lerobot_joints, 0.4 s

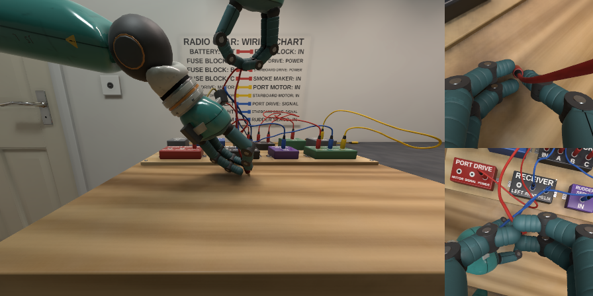R joints 140 59 -84 111 97 -77 157, 505 -38 212, 41 14 -90, 28 -96 -2, 0, tips 0 -7 129, 12 3 130, -12 3 131. L joints 107 58 -83 123 -116 42 -30, 470 -39 30, 28 -60 -75, -69 -67 28, 3, tips 0 11 146, 12 -12 147, -12 -7 147. Torso joints 396. Base. Head 0 13. Camera 190 0 125, 98 0 -22, 0 -100 0
{"right_j1.pos": 140.1, "right_j2.pos": 59.4, "right_j3.pos": -84.3, "right_j4.pos": 110.5, "right_j5.pos": 97.0, "right_j6.pos": -77.1, "right_j7.pos": 157.3, "right_grip.pos": 0, "right_thumb_x.pos": 0.0, "right_thumb_y.pos": -7.0, "right_thumb_z.pos": 129.0, "right_index_x.pos": 11.5, "right_index_y.pos": 2.8, "right_index_z.pos": 130.0, "right_middle_x.pos": -11.5, "right_middle_y.pos": 3.0, "right_middle_z.pos": 130.8, "left_j1.pos": 106.7, "left_j2.pos": 58.3, "left_j3.pos": -82.7, "left_j4.pos": 122.6, "left_j5.pos": -115.5, "left_j6.pos": 42.4, "left_j7.pos": -30.3, "left_grip.pos": 2, "left_thumb_x.pos": 0.0, "left_thumb_y.pos": 10.5, "left_thumb_z.pos": 145.9, "left_index_x.pos": 11.5, "left_index_y.pos": -12.2, "left_index_z.pos": 147.1, "left_middle_x.pos": -11.5, "left_middle_y.pos": -7.0, "left_middle_z.pos": 147.0, "t1.pos": 396.0, "forward.pos": 0.0, "left.pos": 0.0, "turn_left.pos": 0.0, "pan.pos": 0.0, "tilt.pos": 12.5}

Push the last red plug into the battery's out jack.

{"right_j1.pos": 140.1, "right_j2.pos": 59.4, "right_j3.pos": -84.3, "right_j4.pos": 110.5, "right_j5.pos": 97.0, "right_j6.pos": -77.1, "right_j7.pos": 157.3, "right_grip.pos": 0, "right_thumb_x.pos": 0.0, "right_thumb_y.pos": -2.8, "right_thumb_z.pos": 126.2, "right_index_x.pos": 11.5, "right_index_y.pos": 0.4, "right_index_z.pos": 128.4, "right_middle_x.pos": -11.5, "right_middle_y.pos": -1.1, "right_middle_z.pos": 128.5, "left_j1.pos": 106.7, "left_j2.pos": 58.3, "left_j3.pos": -82.7, "left_j4.pos": 122.6, "left_j5.pos": -115.5, "left_j6.pos": 42.4, "left_j7.pos": -30.3, "left_grip.pos": 0, "left_thumb_x.pos": 0.0, "left_thumb_y.pos": -0.2, "left_thumb_z.pos": 140.4, "left_index_x.pos": 11.5, "left_index_y.pos": -3.6, "left_index_z.pos": 142.9, "left_middle_x.pos": -11.5, "left_middle_y.pos": -0.7, "left_middle_z.pos": 142.8, "t1.pos": 396.0, "forward.pos": 0.0, "left.pos": 0.1, "turn_left.pos": 0.0, "pan.pos": 0.0, "tilt.pos": 12.5}
